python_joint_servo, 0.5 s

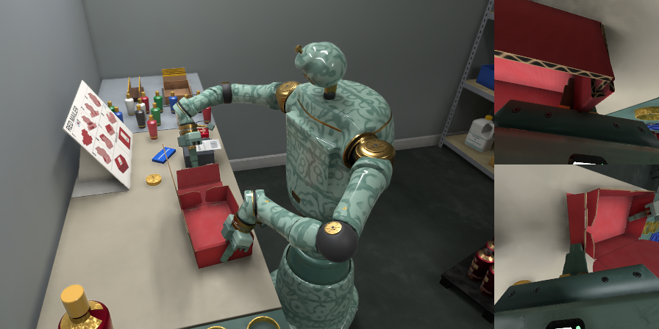R joints 76 61 -66 107 129 -89 62, 465 -217 128, 4 52 -85, -13 85 51, 0. L joints 88 42 -102 118 71 -85 108, 490 150 25, 47 -4 -88, 7 100 -1, 10. Torso joints 336. Base. Camera 731 879 875, -33 -76 -56, -92 39 1
right.servo_j([1.322, 1.058, -1.152, 1.868, 2.255, -1.557, 1.076])
right.gripper.move(0.000)
left.servo_j([1.538, 0.727, -1.782, 2.067, 1.245, -1.485, 1.880])
left.gripper.move(0.010)
torso.move(0.336)
base.move(0.000, 0.000, 0.000)

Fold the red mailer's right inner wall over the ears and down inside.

right.servo_j([1.468, 0.944, -1.202, 1.889, 2.261, -1.808, 1.049])
left.servo_j([1.512, 0.730, -1.792, 2.071, 1.175, -1.479, 1.909])
left.gripper.move(0.009)
